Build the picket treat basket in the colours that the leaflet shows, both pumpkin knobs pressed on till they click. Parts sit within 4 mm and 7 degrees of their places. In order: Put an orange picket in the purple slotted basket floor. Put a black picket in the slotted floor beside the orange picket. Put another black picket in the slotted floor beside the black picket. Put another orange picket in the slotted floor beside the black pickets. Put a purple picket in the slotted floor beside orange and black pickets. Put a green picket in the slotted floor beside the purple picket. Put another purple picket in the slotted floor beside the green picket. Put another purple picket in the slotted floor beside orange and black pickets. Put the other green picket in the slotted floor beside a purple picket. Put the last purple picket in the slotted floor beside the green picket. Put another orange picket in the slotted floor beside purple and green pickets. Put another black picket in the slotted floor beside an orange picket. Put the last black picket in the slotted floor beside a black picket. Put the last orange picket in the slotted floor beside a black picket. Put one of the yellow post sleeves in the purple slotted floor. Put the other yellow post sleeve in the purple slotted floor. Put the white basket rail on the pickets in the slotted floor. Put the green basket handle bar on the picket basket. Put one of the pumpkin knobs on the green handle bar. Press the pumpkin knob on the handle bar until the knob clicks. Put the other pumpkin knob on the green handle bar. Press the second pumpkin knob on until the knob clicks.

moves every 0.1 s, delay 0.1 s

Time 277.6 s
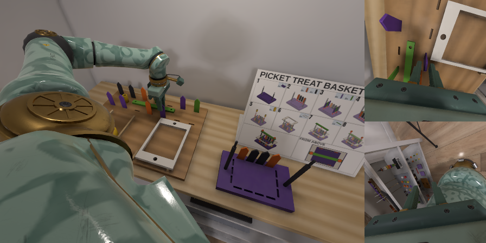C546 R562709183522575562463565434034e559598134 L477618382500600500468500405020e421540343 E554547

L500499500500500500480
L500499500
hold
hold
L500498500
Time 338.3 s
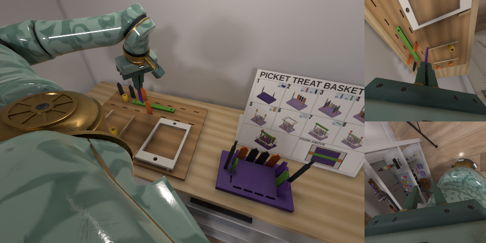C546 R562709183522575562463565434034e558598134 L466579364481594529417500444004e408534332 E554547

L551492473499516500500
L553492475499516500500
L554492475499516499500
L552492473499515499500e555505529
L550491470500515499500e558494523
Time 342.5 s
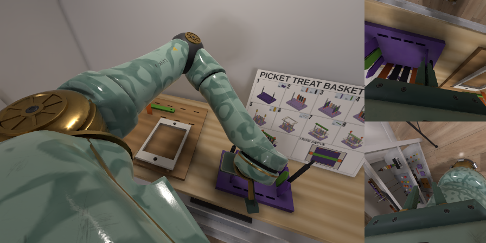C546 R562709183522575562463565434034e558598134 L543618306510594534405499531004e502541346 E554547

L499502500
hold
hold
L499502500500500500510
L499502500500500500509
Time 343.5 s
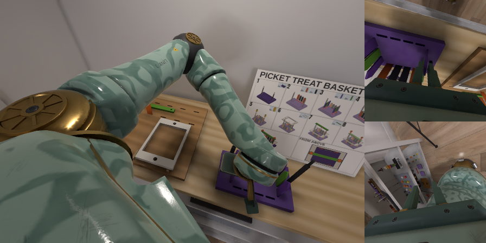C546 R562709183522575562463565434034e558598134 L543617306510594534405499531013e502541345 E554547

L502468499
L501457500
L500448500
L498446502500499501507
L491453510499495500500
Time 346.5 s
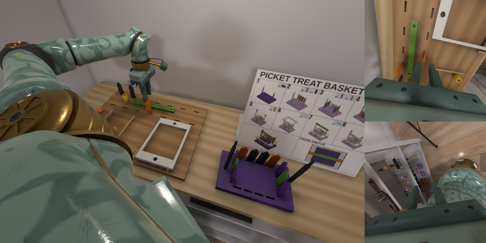C546 R562709183522575562463565434034e558598134 L461605387500600500467500406020e411543335 E554547

L499509502
L499505500
hold
hold
L501500500
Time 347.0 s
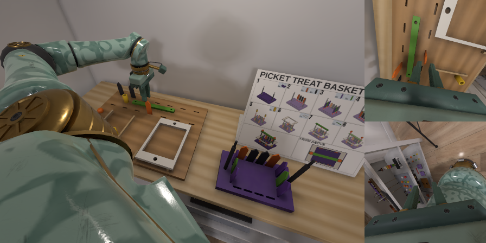C546 R562709183522575562463565434034e558598134 L461609388500600500468500405020e411543336 E554547

hold
hold
hold
L500509500
L500518500
L500522500
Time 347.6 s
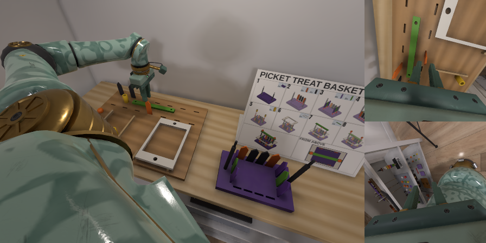C546 R562709183522575562463565434034e558598134 L461611388500600500468500405020e412543337 E554547

L500519499e503504501
L500512499
hold
hold
hold
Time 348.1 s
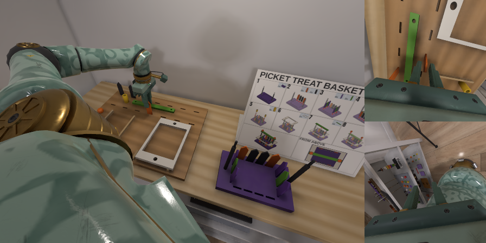C546 R562709183522575562463565434034e558598134 L461618388500600500468500405020e413544337 E554547

L500500500500500500480
hold
hold
hold
L500494500
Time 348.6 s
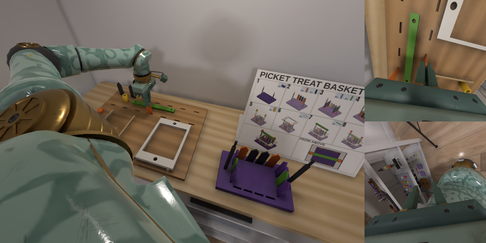C546 R562709183522575562463565434034e558598134 L461618388500600500468500405004e413544337 E554547

L500484500
L500472500
L500462500
L502454498
L506450494
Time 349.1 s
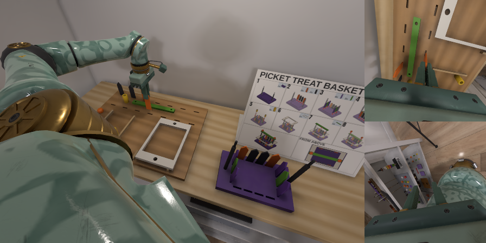C546 R562709183522575562463565434034e558598134 L461603388500600500468500405004e411543335 E554547

L514453485
L524462475e504499502
L532473467
L536481463
L537486460
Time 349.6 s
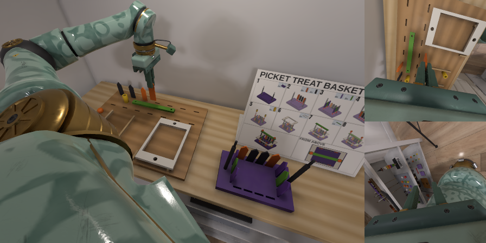C546 R562709183522575562463565434034e558598134 L474585375500600501468500405004e413541337 E554547

L538487460500499500500
L538487460
L538487460
L538487460
L538487460
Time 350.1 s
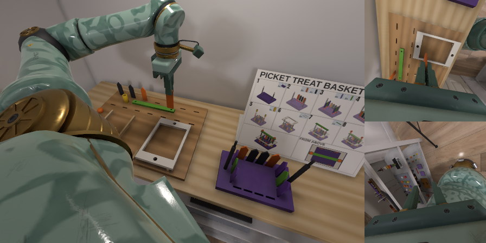C546 R562709183522575562463565434034e558597134 L493578354500600501469501405004e423537344 E554547

L538487460e536484517
Re499499501 L538487460e539480516
L538487460
L537488459
L538489459
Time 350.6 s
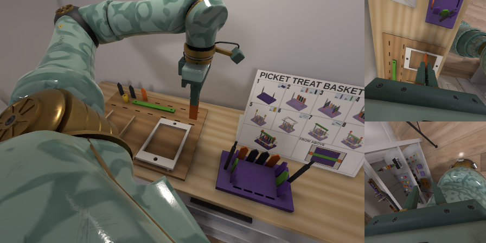C546 R562710183522575562463565434034e558598134 L513572334500600501469501405004e444528353 E554547

L539491460
L539493459
L539495459
L539498459e558490493
L539502459
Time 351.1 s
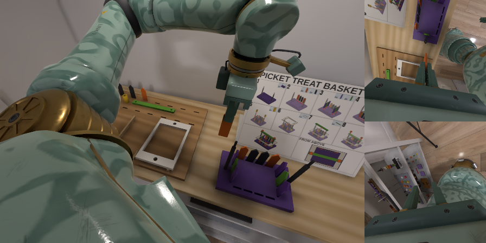C546 R562709183522575562463565434034e558598134 L533568313499600500468500405004e474522353 E554547

L535512462
L529527468
L520541478
L511550488
L504555495
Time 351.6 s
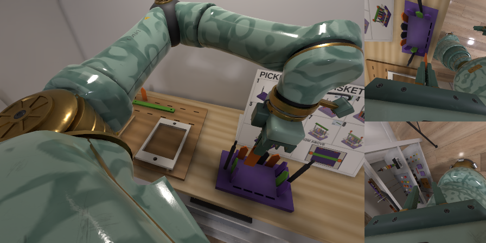C546 R562709183522575562463565434034e558597134 L546583299499600500469500405004e493529349 E554547

L500556498
L499550499
L499541500
L499530500
L500520500
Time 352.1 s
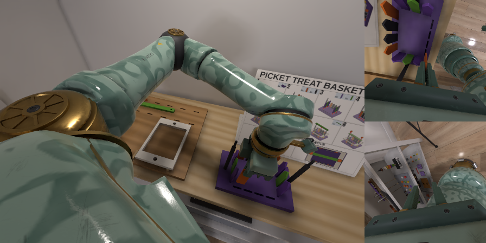C546 R562709183522575562463565434034e558597134 L546607299500600500469500405004e494543349 E554547

L500512500
L499507499
L499504500
L500501500
hold
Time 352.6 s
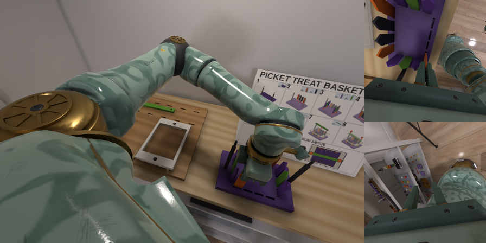C546 R562709183522575562463565434034e558597134 L546611299500600500469500405004e495545349 E554547

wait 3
L500504499501500500500
L500507499
L500508499
L500506499500500499500
L500506500
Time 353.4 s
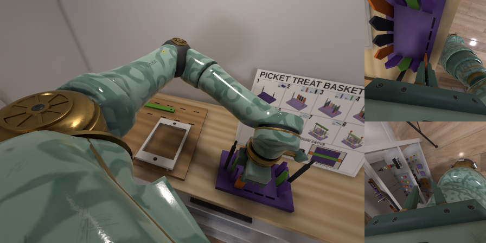C546 R562709183522575562463565434034e558598134 L546614299500600501469501405004e495546348 E554547

L500506500
L500508501499500501500
L500509501
L499506500499500500500
hold
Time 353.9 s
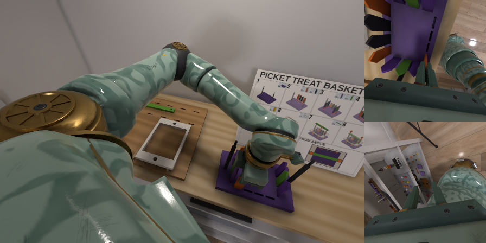C546 R562709183522575562463565434034e558597134 L546617299500600500469500405004e495548348 E554547

hold
L500502500
hold
hold
hold
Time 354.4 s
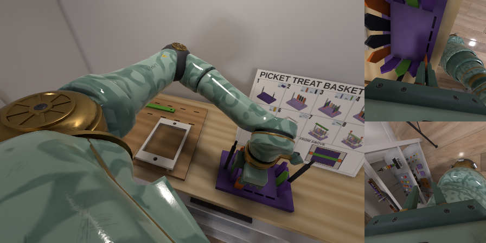C546 R562709183522575562463565434034e558598134 L546617299500600500469500405004e495549348 E554547

L500502500500500500510
L500502500500500500509
hold
hold
L499498500
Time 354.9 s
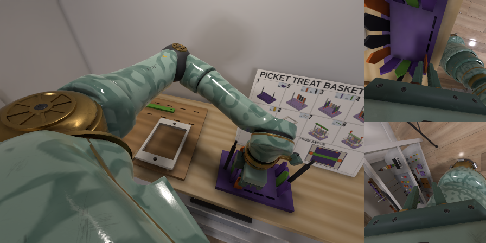C546 R562709183522575562463565434034e558597134 L546618299500600500469500405013e495549348 E554547

L500491501
L501482503
L501468502
L500456501
L498448503
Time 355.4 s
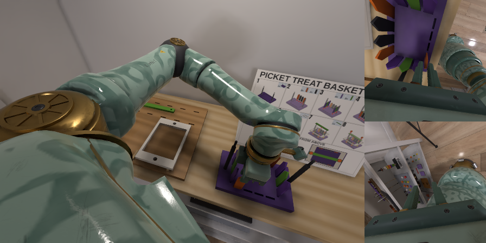C546 R562709183522575562463565434034e558597134 L546608300501600499469500405013e494542349 E554547

L494446506500500501507
L483454516500500502500
L471465527501500504500
L463480536501500504500
L459492540501500504500
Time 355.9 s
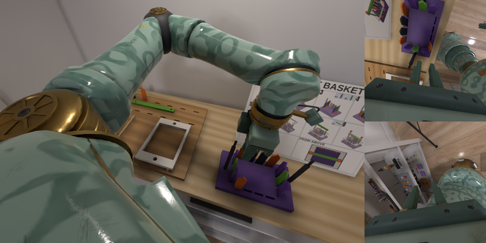C546 R562709183522575562463565434034e558598134 L538585308498600500469500405020e480529353 E554547

L457500542501500505500
L457502542502500505500
L457503541502500505500
L457504541502500505500
L457506542502500505500
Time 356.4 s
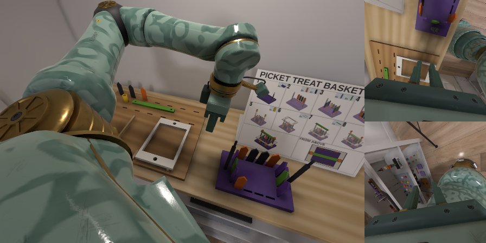C546 R562709183522575562463565434034e558598134 L516585329491600502469499405020e451530354 E554547

L457507542502500505500
L457507542502500505500
L457507542502500505500
L458508542502500504500
L458508541502500504500
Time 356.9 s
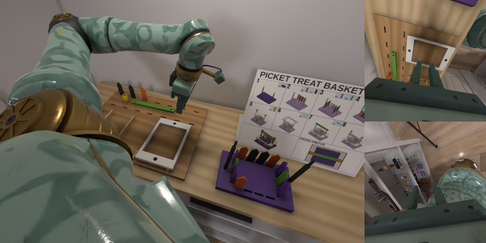C546 R562709183522575562463565434034e558597134 L496588349484599505468499405020e433534349 E554547

L457508542502500505500
L457508542502500505500
L457508542502500505500
L457508542502500505500
L456508542502500505500
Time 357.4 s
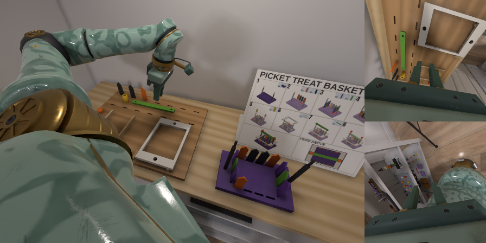C546 R562709183522575562463565434034e558597134 L473592372477597507469499405020e418541341 E554547

L456508542502500505500
L457507542502501505500e495505494
L457507542502501505500
L457508542503500505500
L456508542503500505500
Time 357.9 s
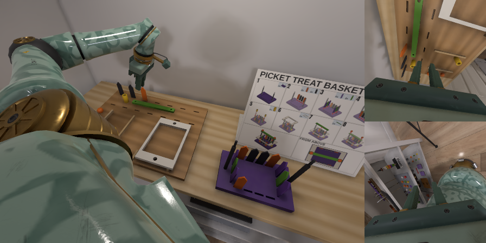C546 R562709183522575562463565434034e558597134 L451596393470595509468499405020e415542339 E554547

L456507542502500505500
L457507543502501505500
L457507542502501505500
L457508541502501505500
L463511534502500504500
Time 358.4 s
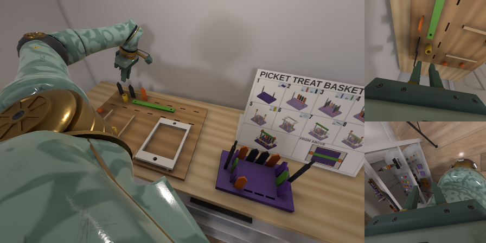C546 R562709183522575562463565434034e558597134 L429600415464592511468499405020e422540344 E554547

L472514527502500503500e522497513
L482514517502500503500e518498509
L490511509
L496509503
L498506501
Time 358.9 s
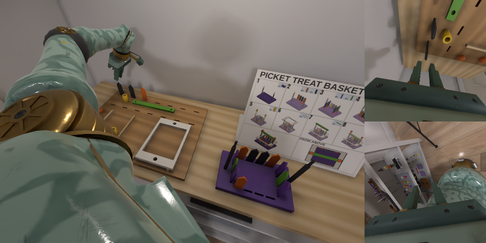C546 R562709183522575562463565434034e558597134 L419606425460591513469499405020e430540348 E554547

L499503500
hold
hold
hold
hold
L499511500
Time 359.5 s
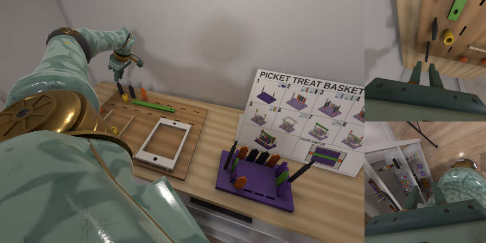C546 R562709183522575562463565434034e558597134 L419608425460591513468500405020e430540348 E554547

L498522499500501500500
L498526499
L498523499
L499513499
L500504500
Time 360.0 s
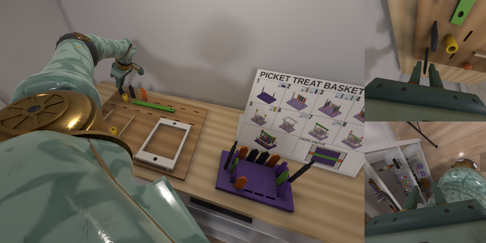C546 R562709183522575562463565434034e558597134 L418618425460590513468499405020e434543350 E554547

L500500500
hold
hold
L499499500500500500480
hold
hold
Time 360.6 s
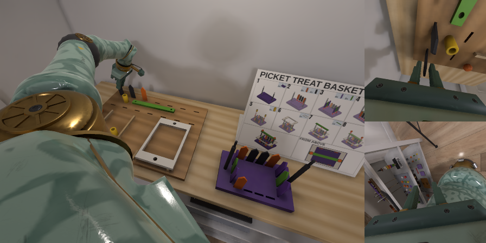C546 R562709183522575562463565434034e558597134 L418618425460591513468500405004e434543350 E554547

hold
L500498499
L500489500
L500478500
L501465500
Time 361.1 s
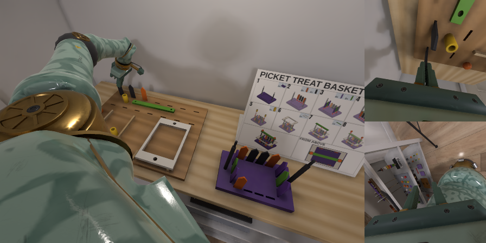C546 R562709183522575562463565434034e558597134 L418614425460591513467500405004e432542349 E554547

L501456499
L506450495500500499500
L512451489
L523461479499500498500
L533473469498499497500
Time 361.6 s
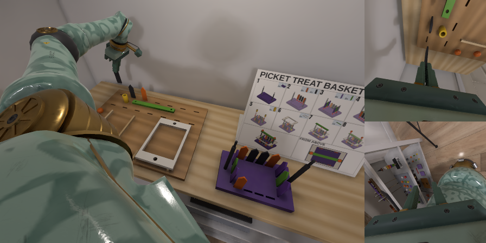C546 R562709183522575562463565434034e558597134 L423591420462592514467501406004e422539344 E554547

L539483463498499496500
L542489461498499496500
L542493460497500495500
L543493460497500495500
L542493459497500495500
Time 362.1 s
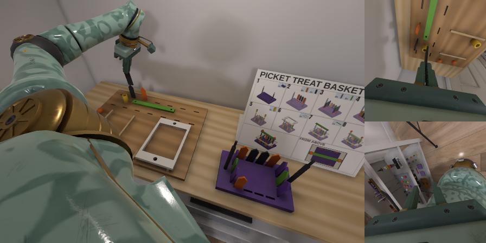C546 R562709183522575562463565434034e558597134 L444585401469594511467501405004e415541339 E554547

L543492459498499495500
L543492460498499495500
L543493460497500495500
L542493460497500495500
L542492459497500495500
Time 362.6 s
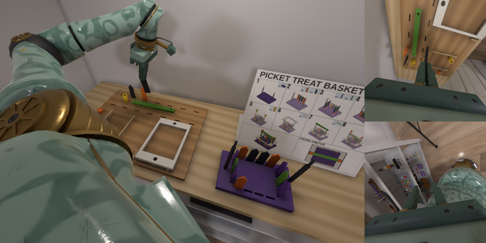C546 R562709183522575562463565434034e558597134 L466581380477597509468501405004e417540340 E554547

L542492459497500495500
L543492460497500495500
L543493460498500495500
L543492460498500495500
L542492460497500495500
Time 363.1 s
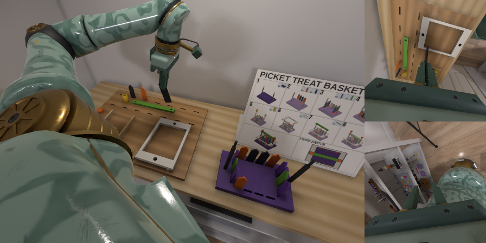C546 R562709183522575562463565434034e558597134 L488577360485599506468501405004e426536346 E554547

L542492460497500496500e530488515
L542493459497500496500e533487514
L543492459498500495500e536488513
L542493459498500495500e540490512
L542493460498500496500e545490510
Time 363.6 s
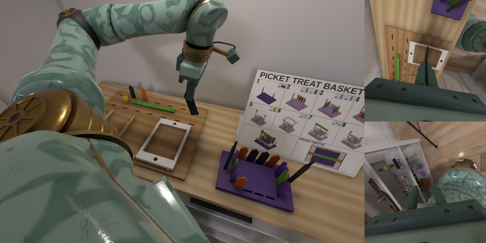C546 R562710183522575562463565434034e558598134 L510573340493600503468501405004e444530353 E554547

L542493460
L542494460499500501500
L541495460500500504500
L540497460502499506500
L539498460503499509500
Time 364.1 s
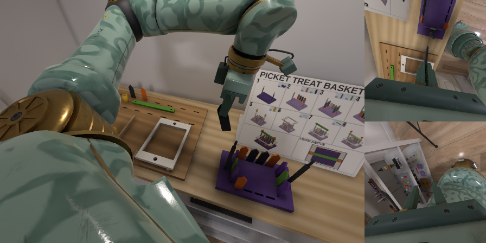C546 R562709183522575562463565434034e558598134 L531569320489599504469500405004e475524353 E554547

L539499460504500512500
L538500461504500514500
L536504463504500514500
L531516467504500513500
L526530472504500511500
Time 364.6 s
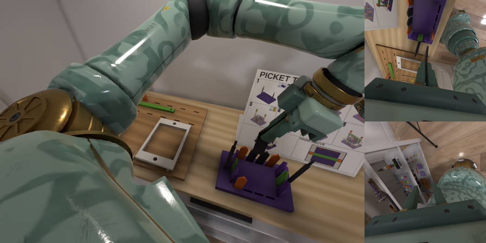C546 R562709183522575562463565434034e558598134 L550572301466593511469500405004e510519337 E554547

L516545483502501507500
L507553492
L500556498
L499555500e502541502
L499548500e502536500
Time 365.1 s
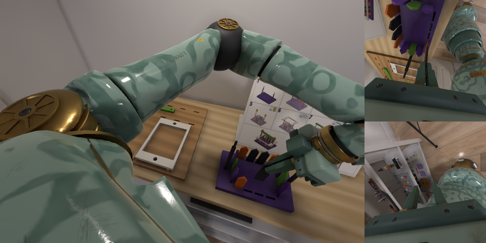C546 R562709183522575562463565434034e558598134 L554598296460590513469500405004e520536331 E554547

L499538499e501528499
L499526499
L500516500
L500509500
L500506500
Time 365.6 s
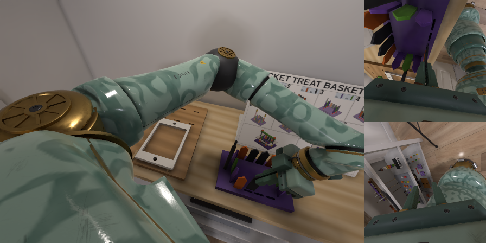C546 R562709183522575562463565434034e558597134 L554611296460591513469500405004e520545331 E554547

hold
hold
hold
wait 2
L499504500501500500500
L498508500
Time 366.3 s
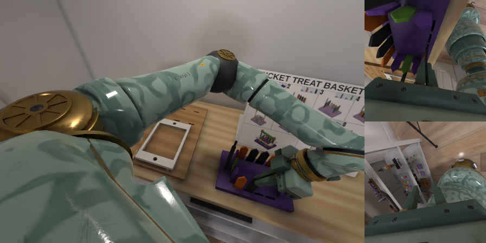C546 R562709183522575562463565434034e558597134 L554612296460591513469500405004e520546331 E554547

L498509500
L499508500
L500510500499499500500
L500511500
L500508501499500501500
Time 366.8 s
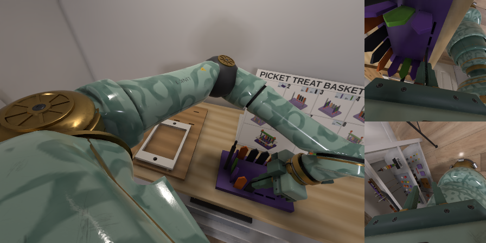C546 R562709183522575562463565434034e558597134 L554618296460591513469500405004e520549330 E554547

hold
L499502500
hold
L499502500500500500510
L499502500500500500509
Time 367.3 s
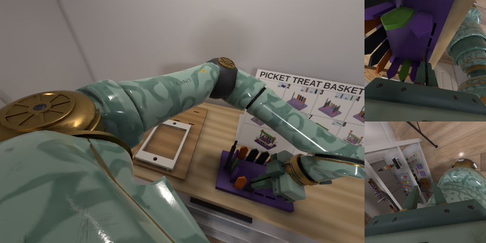C546 R562709183522575562463565434034e558597134 L554618296459590513469499405008e520549330 E554547

hold
hold
L500498500
L500490502
L501480503
